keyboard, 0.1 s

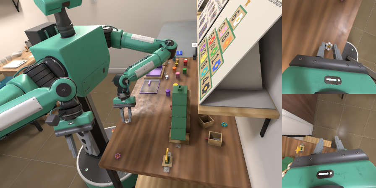R -255 451 338, 7 91 -42, -99 1 -15, 40. L -172 651 667, -3 91 -42, -100 0 8, 27. Base. Camera 697, -9 59 80, 99 14 0

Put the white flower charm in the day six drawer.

R> w1 L> d22 r5 w14 q3 x27
